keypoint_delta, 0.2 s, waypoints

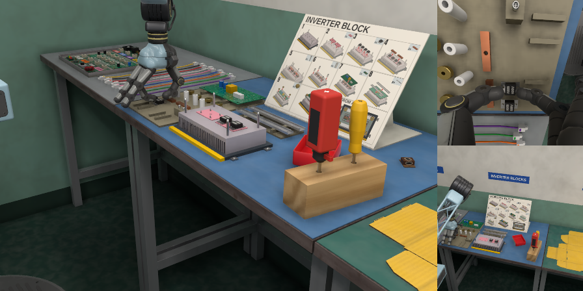R -185 444 1395, -3 100 -2, -84 -3 -55, 22, tips 0 -23 158, 30 124 157, 0 21 160, -30 123 158. Base. Camera 457, 0 40 92, 100 0 0

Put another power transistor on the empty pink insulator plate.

R499502500493499496508499506t500505500i500500500m500494500r500503497 B500500500
